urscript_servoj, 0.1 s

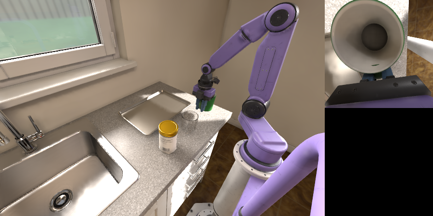R joints 49 -50 2 140 1 37 -90, 311 -96 997, 0 1 -100, -100 -1 0, 18. Camera 40 477 1442, 56 -58 -60, -72 -69 0
servoj([0.8566, -0.8748, 0.0410, 2.4456, 0.0092, 0.6543, -1.5724])
rq_move(205)

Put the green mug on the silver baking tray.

servoj([0.8127, -0.8632, 0.1204, 2.3201, -0.0052, 0.7032, -1.6399])
rq_move(255)
